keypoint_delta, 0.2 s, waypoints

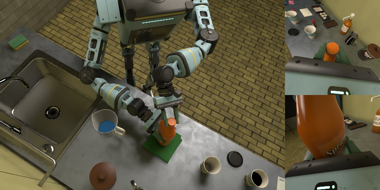R 210 1022 280, 78 10 -62, -63 -1 -78, 73. L 195 871 292, 24 56 -80, -96 0 -28, 39. Camera 1138, 7 90 43, 100 -8 0

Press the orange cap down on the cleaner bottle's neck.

R500503500493501493506502508 L517507501504501508431501480
